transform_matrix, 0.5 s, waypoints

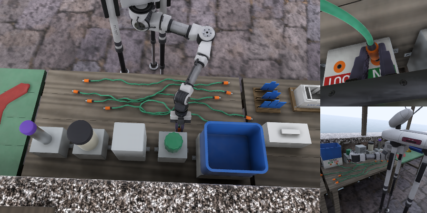R 827 62 855, 48 -14 -87, 29 96 1, 18. Base. Camera 1189 -168 2139, -38 12 -92, 26 97 2
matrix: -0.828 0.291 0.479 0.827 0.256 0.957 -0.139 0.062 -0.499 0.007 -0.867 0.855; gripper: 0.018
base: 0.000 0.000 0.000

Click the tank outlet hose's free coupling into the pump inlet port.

matrix: -0.828 0.291 0.480 0.837 0.256 0.957 -0.138 0.060 -0.500 0.008 -0.866 0.855; gripper: 0.000
